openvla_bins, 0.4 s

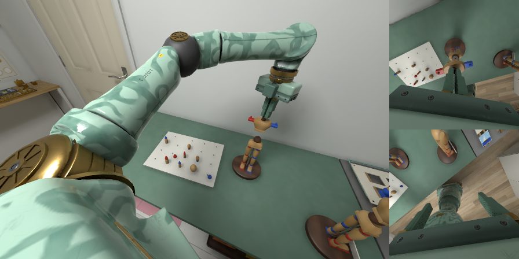R 336 140 118, 0 76 65, 67 48 -57, 110. L 252 -55 484, -1 77 64, 56 53 -64, 5. Base. Head 48 40. Camera 586, 0 -77 -64

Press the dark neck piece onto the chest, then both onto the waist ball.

128 128 128 128 128 128 255 131 135 134 128 128 128 0 128 128 128 128 128
